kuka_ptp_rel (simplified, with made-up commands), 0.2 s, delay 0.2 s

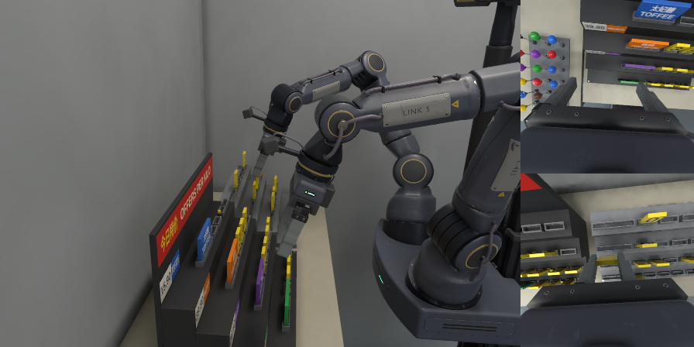R joints 12 25 41 96 -49 63 44, 516 -147 228, 35 -1 -94, -1 -100 0, 35. L joints 19 -3 12 102 -18 59 -5, 424 332 274, 34 0 -94, 0 -100 0, 107. Torso joints 473. Base. Camera 421 1008 620, 7 -94 -33, -100 -8 2

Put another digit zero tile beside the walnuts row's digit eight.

R: PTP_REL {A1 -5.79, A2 5.12, A3 -1.85, A4 -2.77, A5 -2.75, A6 0.68, A7 4.90}
R: GRIP(27.1)
